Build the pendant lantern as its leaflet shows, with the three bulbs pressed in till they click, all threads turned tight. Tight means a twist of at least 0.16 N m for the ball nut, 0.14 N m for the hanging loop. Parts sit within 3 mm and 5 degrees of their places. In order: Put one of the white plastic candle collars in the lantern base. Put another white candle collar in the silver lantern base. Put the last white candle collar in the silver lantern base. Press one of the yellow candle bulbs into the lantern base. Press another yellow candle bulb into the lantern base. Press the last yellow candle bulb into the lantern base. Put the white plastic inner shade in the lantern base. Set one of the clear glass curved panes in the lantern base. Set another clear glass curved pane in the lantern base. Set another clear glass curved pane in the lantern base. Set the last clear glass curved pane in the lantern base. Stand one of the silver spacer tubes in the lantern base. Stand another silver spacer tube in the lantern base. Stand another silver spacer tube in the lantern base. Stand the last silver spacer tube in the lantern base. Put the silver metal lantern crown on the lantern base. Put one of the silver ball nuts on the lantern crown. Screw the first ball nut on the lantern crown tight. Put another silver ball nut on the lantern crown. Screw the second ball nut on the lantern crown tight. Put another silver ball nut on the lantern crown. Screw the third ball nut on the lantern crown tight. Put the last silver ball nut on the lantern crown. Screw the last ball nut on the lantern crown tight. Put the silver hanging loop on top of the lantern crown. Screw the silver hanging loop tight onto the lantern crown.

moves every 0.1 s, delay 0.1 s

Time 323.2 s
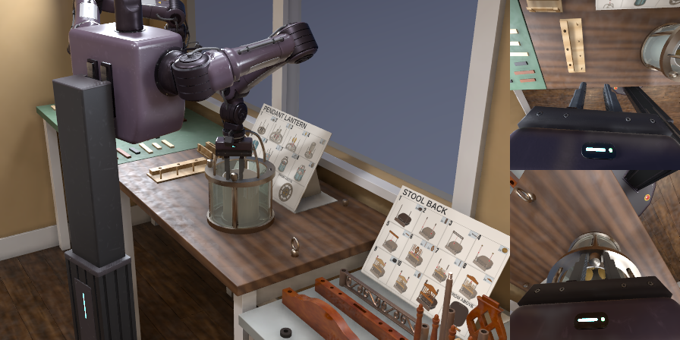C523 R486703717500600500400500495030e529589677 L434662814500600500543499410032e367575786

R500500498501442500500e500502500
R500499498500442500500e500501501
R500500499500442500500e500501501
R499500499500442500500e500501500
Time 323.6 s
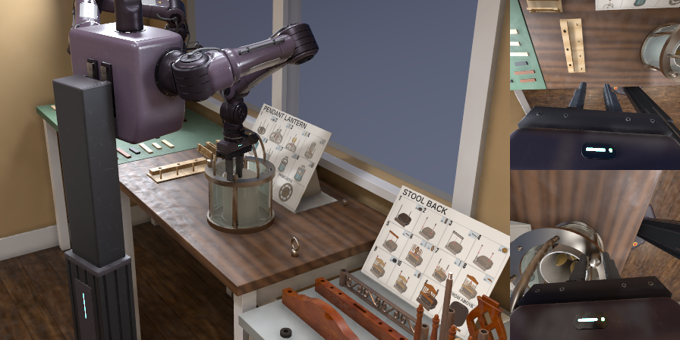C523 R486703717500600500442500419030e529589676 L435661814500600500543500410032e367575786

R500499498500442500500e500501500
R500499498500442500500
R500500498500445500482
R500500498500457500500
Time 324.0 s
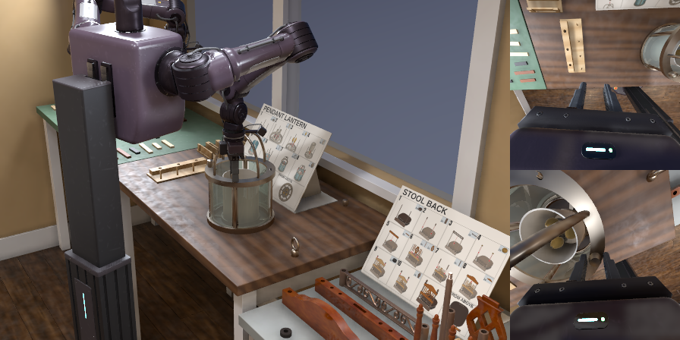C523 R486703717500600500536500407030e528587678 L435662814500600500543500410032e367575786

R500499499500472500500
R500499499500497500500
R500499499500521500500 L500499498
R500499499500541500500
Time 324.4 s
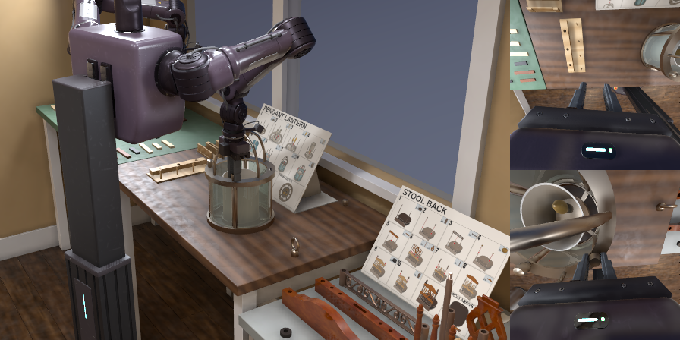C523 R486703717500600500549500413022e527586678 L434662814500600500543500410032e367575786

R500499499500553500500
R500499499500557500500
R500499499500558500500e506513493
R500499499500558500500
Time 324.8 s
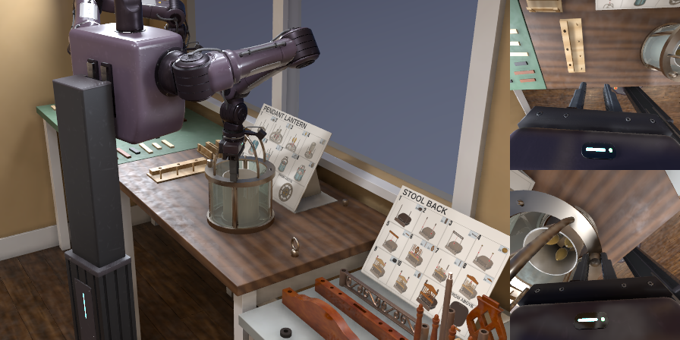C523 R486703717500600500472500404022e530591675 L434662814500600500543500410032e367575786

R500499499500558500500
R500499499500558500500e504511495
R500499499500558500500
R500499499500558500500
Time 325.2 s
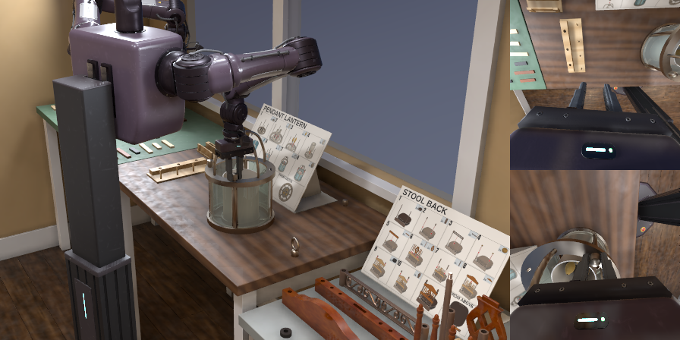C523 R486703717500600500404500473022e532598672 L434661814500600500543500410032e367575786

R500499499500558500500
R500499499500558500500e501511497
R500499499500558500500
R500499499500558500500
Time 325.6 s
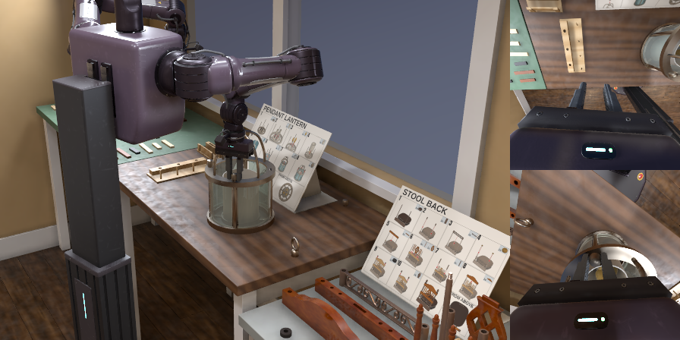C523 R486703717500600500413500549022e533603670 L434662814500600500543500410032e367576786

R500499499500558499500
R500499499500558499500e500506500
R500499499500558500500e499495503
R500499499500558500500
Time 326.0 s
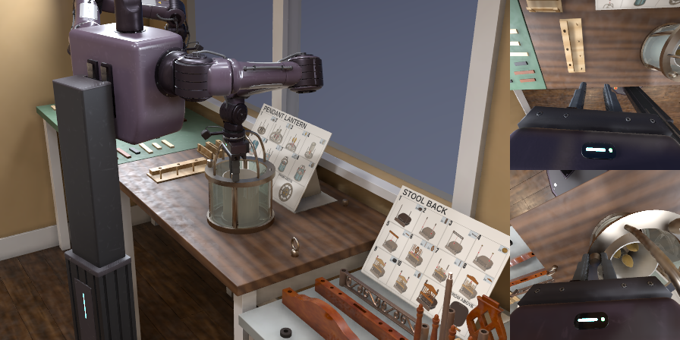C523 R486704717500600500483500598022e534607669 L434662814500600500543500410032e367576786

R499499499500559500500e500499501
R499499499500559500500e499499502
R499499499500559500500
R500499499500559500500e501500499
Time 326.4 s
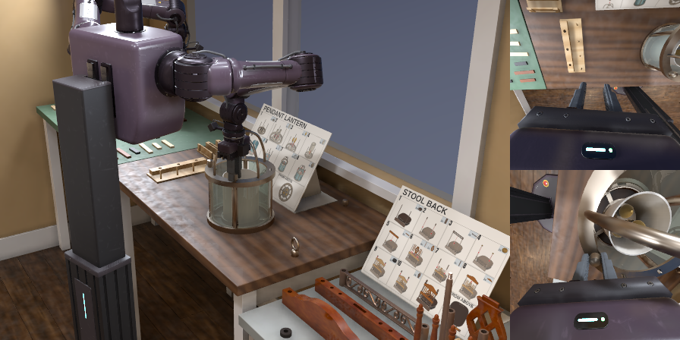C523 R486703717500600500565500576022e534606669 L435661814500600500543500410032e367576786

R500499499500557500500e500494502
R500499499500542500500
R500500499500525500500
R500500498500512500500
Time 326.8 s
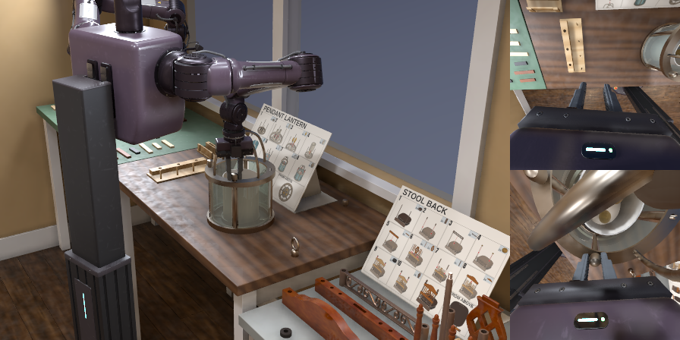C523 R486703717500600499599500511022e534607669 L434662814500600500543500410032e367576786

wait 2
R500500498500501500500
hold
R500500498500508500500
R500500498500521500500
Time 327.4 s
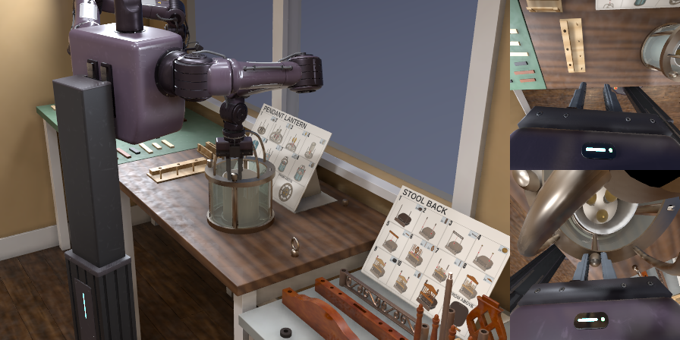C523 R486703717500600499600500506022e534608669 L434662814500600500543500410032e367576786

R500500499500526500500
R500500499500521500500
R500499499501512500500
R500499498501505500500
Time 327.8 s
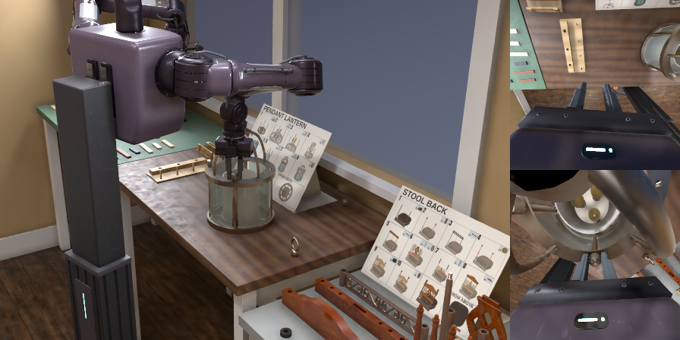C523 R486703717500600499597500477022e534610668 L434662814500600500543500410032e367576786

hold
hold
R500499498500500500510
hold
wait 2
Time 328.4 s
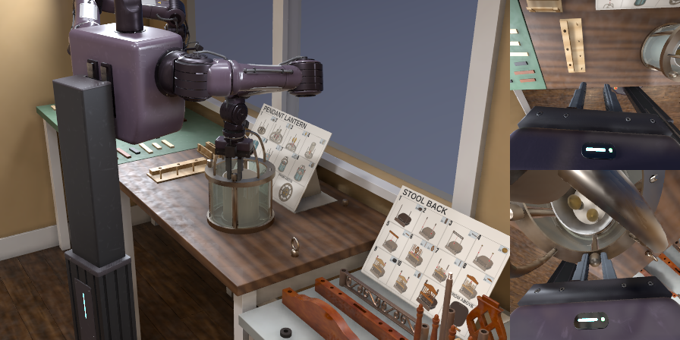C523 R486703717500600500596500473022e534610667 L434662814500600500543500410032e367576786

hold
hold
R500492499e499488504
R500477499e500471505
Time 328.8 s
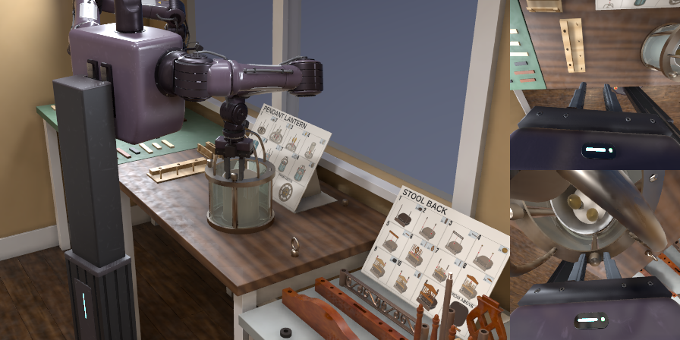C523 R486703717500600500596500473032e534610667 L434662814500600500543500410032e367576786

R499463499e498459503
R499455498e497454498
R499450498e494449495
R500448498e492451491
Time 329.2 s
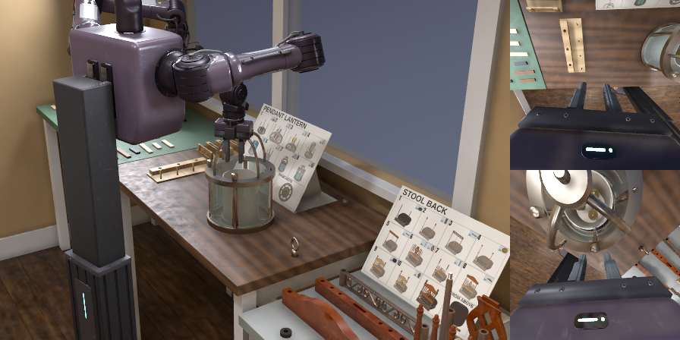C523 R486683717500600500596500473032e533587667 L434662814500600500543499410032e367576786

R500454498e492460489
R500462498e491468490
R500475499e493479494
R500489499
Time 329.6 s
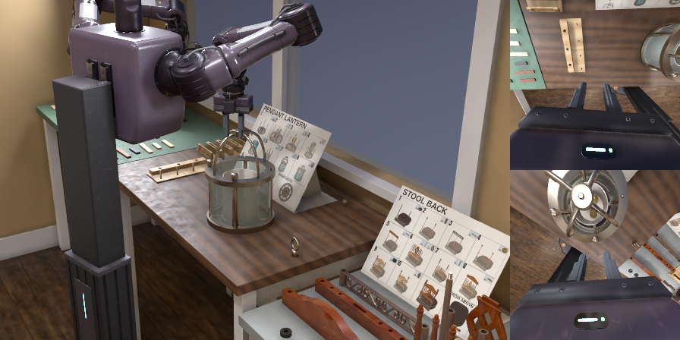C523 R486667717500600500596500473032e530574663 L434662814500600500543500410032e367576786

hold
hold
hold
R500500498
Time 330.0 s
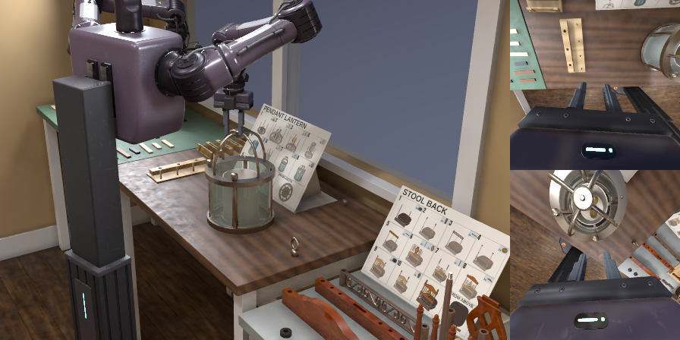C523 R486666717500600500596500473032e529572662 L435662814500600500543500410032e367576786

B501500499
B504503492
B511509480
B519514465
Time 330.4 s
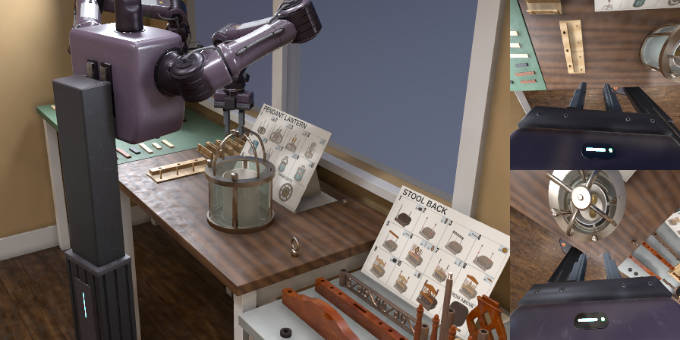C523 R487666717500600500595500470032e529572662 L439661815501600500540500408032e371576790

B527519453
B533523443
B538525435
B540526430
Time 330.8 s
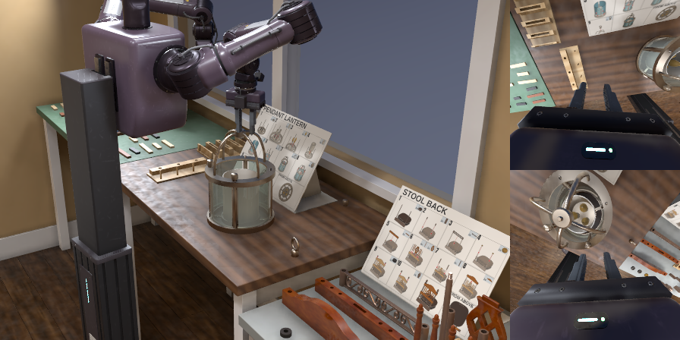C523 R497666721500600500590500457032e530572659 L463662824500600500527499404032e388576806

B540527429
B539526431
B536524436
B532521444
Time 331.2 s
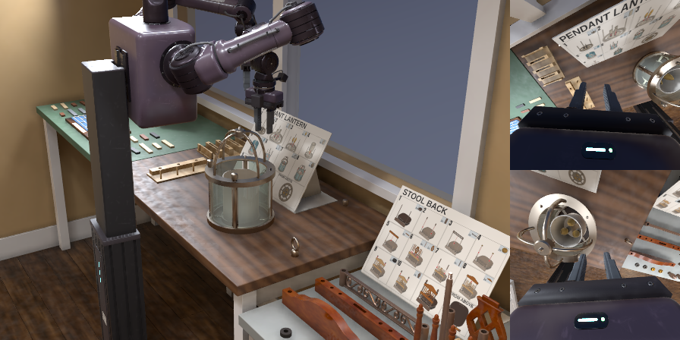C523 R512666721500600500577500436032e529572653 L504662831500600499503499400032e431575832

B526517454
B518513467
B510508481
hold
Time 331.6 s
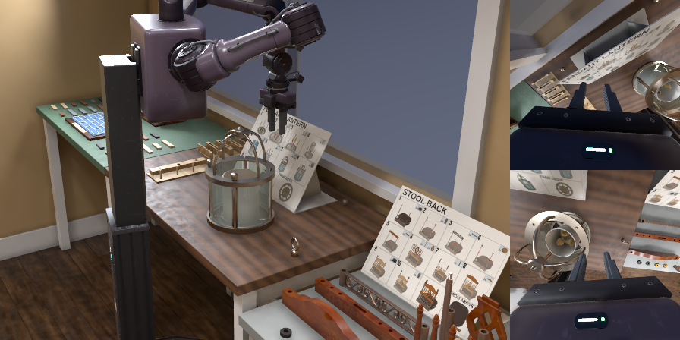C523 R520666721500600500570500428032e529572651 L523662830500600499492499400032e450575840

hold
hold
hold
hold
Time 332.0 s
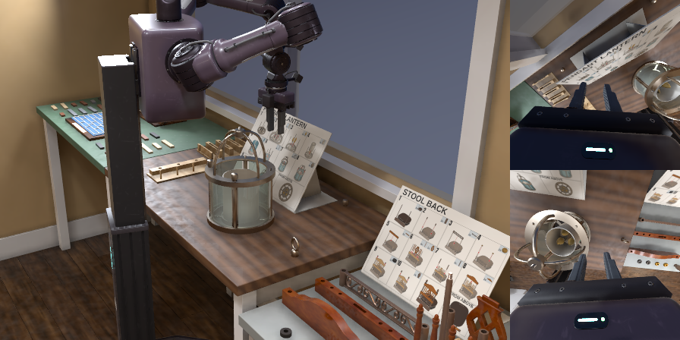C523 R518666720500600500570500428032e529572651 L521661829500600500492500400032e450575840

hold
hold
hold
hold
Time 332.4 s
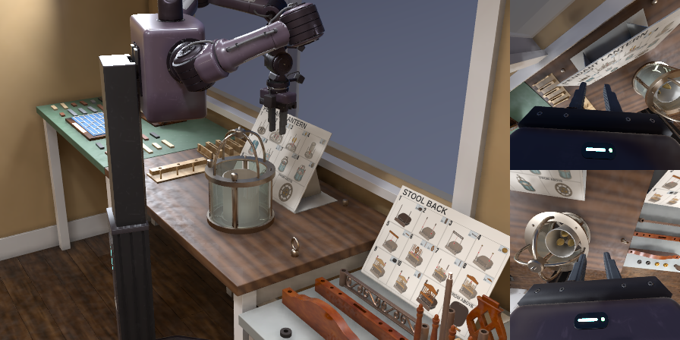C523 R519666721500600500570500428032e529572651 L523662830500600499492499400032e450576840

hold
L495504508500487500510
L492509519500473500500
L489513527500464500500
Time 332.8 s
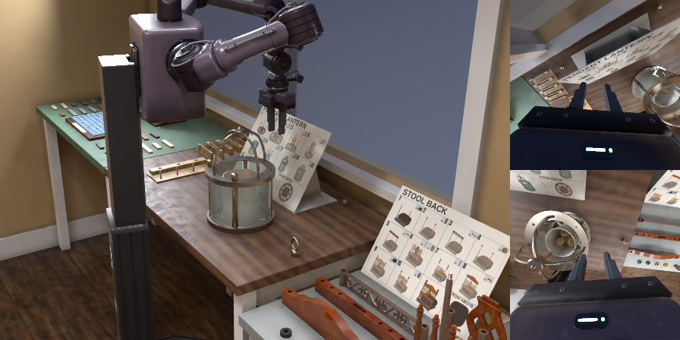C523 R519666720500600500570500428032e529572651 L521663833500600500506500400032e449576840

L487514530500459500500
L486514531500457500500
L486514531501456501500e495510504
L486514530501456501500e496508503
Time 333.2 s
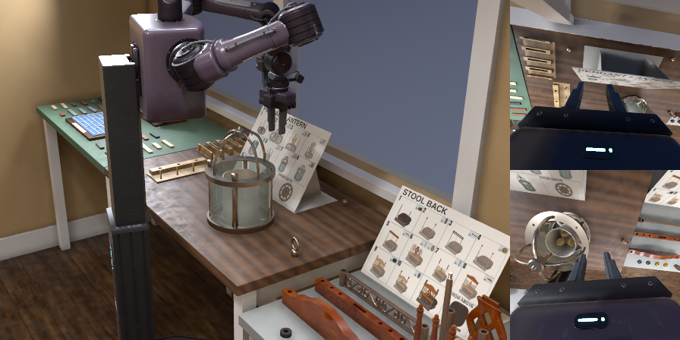C523 R519666721500600500570500428032e529572651 L516670847500600499564499423042e444583844

L487515530501456500500e496509503
L487518531501457500500
L487522530501457500500
L488530528500460500500
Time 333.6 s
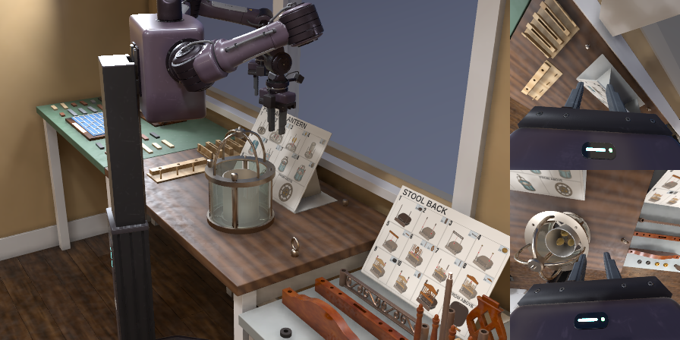C523 R519666720500600500570500428032e529572651 L510678861500600500598500480042e441587846

L489538526500464500500
L491543520501471500500
L493545514501478500500e510525501
L495547509501485499500e512527498
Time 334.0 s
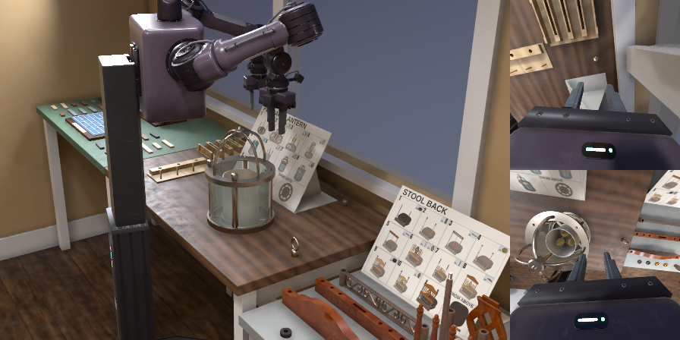C523 R519666721500600500570500428032e529572651 L506698873499600499594501535042e443598847

L496549505501491499500e515524497
L498549501500496500500
L499549499500499500500
L500549498501500499500
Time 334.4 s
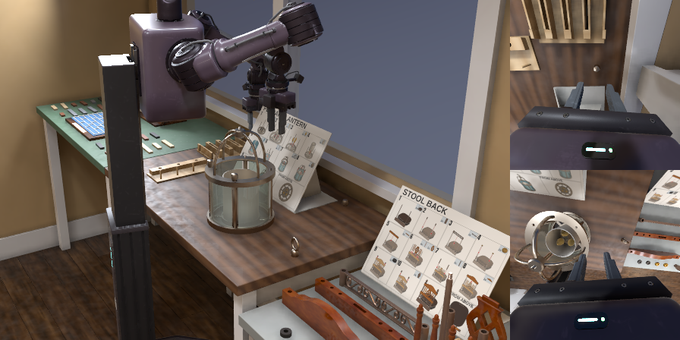C523 R519666720500600500570500428032e529572651 L505721875499600499590501543042e451609845

L500546498
L499536498
L499524498
L499511498
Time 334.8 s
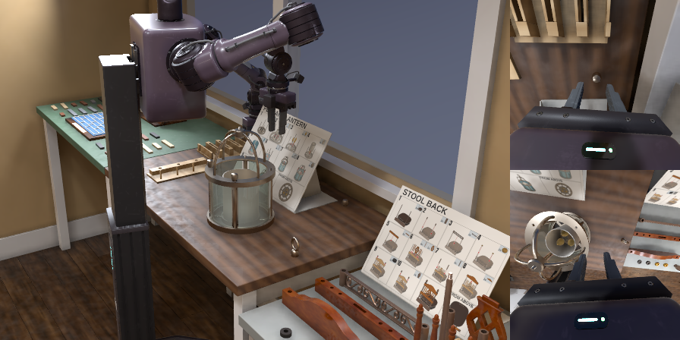C523 R519666721500600500570500428032e529572651 L505737875499600500590501543042e456618841

hold
hold
L500499499
L500499499
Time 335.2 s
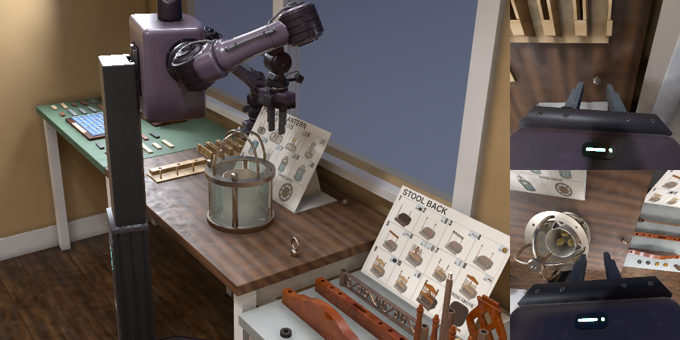C523 R519666720500600500570500428032e529572651 L505739875500600500590500543042e457621840

hold
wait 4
L499498498
hold
hold
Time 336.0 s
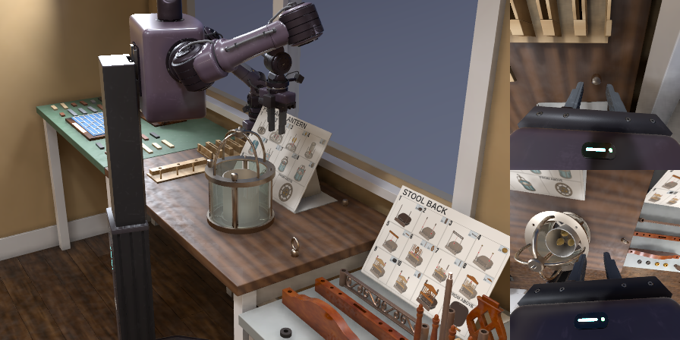C523 R519666720500600500570500428032e529572651 L505739875500600500590500543042e457621840

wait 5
L499508501
L499518503
L499521501
L499518499
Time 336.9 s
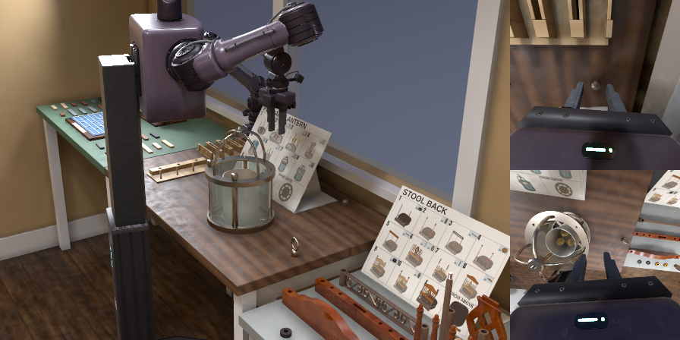C523 R519666720500600500570500428032e529572651 L505745876500600500590500543042e460625838

L499509499
L499501499
hold
L498498498500499500460
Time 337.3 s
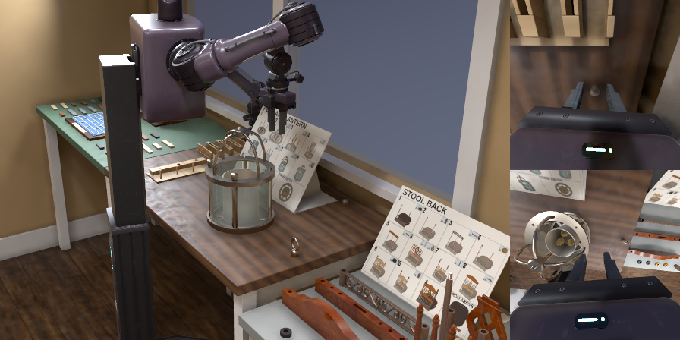C523 R519666720500600500570500428032e529572651 L505749876500600500590500543042e462630835

L499498498500499500460
L499498498500500500460
hold
hold
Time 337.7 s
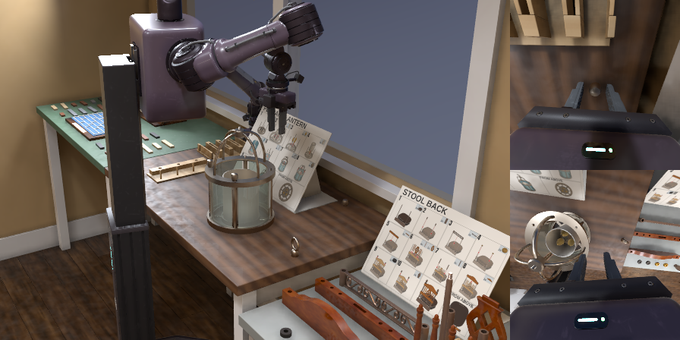C523 R519666720500600500570500428032e529572651 L505749876500600500590501543042e462630834

L499498498500500500465
hold
hold
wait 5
L498483499
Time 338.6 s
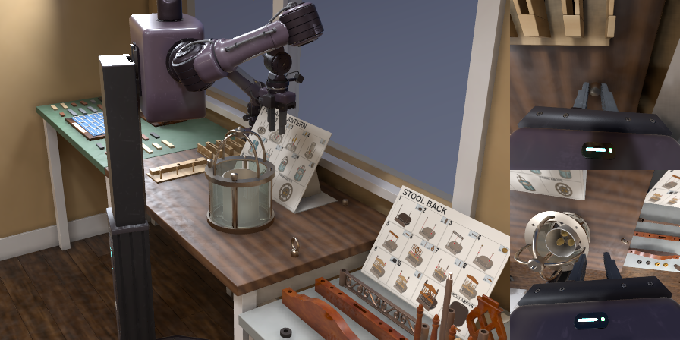C523 R519666720500600500570500428032e529572651 L505749876499600500590501543022e463630834

L498466499
L498454499
L498449498e484465515
L499447498500500500500e485467512
